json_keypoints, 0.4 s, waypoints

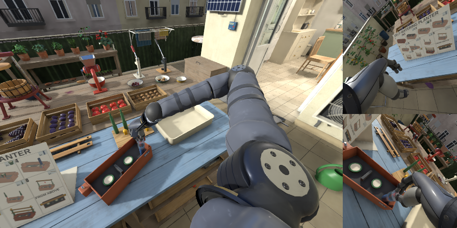R 498 -240 186, -1 0 -100, 96 27 -1, 1, tips 15 39 123, 22 54 123, 6 55 123, -10 40 66, -21 39 60. L 388 433 338, 0 0 -100, -100 -10 0, 58, tips 15 -10 125, 23 -83 125, 6 -83 125, -10 -40 66, -22 -39 59. Base. Head -46 40. Camera 104 -58 685, 53 -55 -65, -72 -69 0
{"right": {"points": [499.1, -240.0, 306.2, 488.0, -242.9, 186.3, 507.8, -237.4, 186.1], "thumb": [15.3, 38.9, 123.1], "index": [22.5, 53.9, 123.1], "middle": [6.2, 55.2, 123.1], "ring": [-9.7, 40.0, 66.2], "little": [-21.2, 39.3, 59.8]}, "left": {"points": [387.7, 433.2, 458.0, 349.1, 429.0, 337.9, 426.9, 436.5, 338.0], "thumb": [14.9, -9.9, 124.6], "index": [23.4, -83.2, 125.4], "middle": [6.3, -83.0, 125.4], "ring": [-9.8, -40.1, 65.7], "little": [-21.6, -39.3, 59.3]}, "base": [0.0, 0.0, 0.000], "head": [-0.803, 0.706]}

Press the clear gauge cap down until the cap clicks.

{"right": {"points": [505.4, -243.2, 304.2, 479.3, -250.1, 184.5, 528.4, -236.9, 183.9], "thumb": [14.3, 25.0, 125.1], "index": [24.8, 72.2, 127.4], "middle": [6.6, 69.4, 127.4], "ring": [-9.8, 40.0, 65.9], "little": [-21.1, 39.3, 59.9]}, "left": {"points": [392.1, 431.0, 457.9, 352.9, 426.9, 338.0, 430.9, 434.5, 337.8], "thumb": [14.9, -10.0, 124.7], "middle": [6.3, -83.1, 125.4], "ring": [-9.8, -40.0, 65.7], "little": [-21.3, -39.2, 59.0]}}
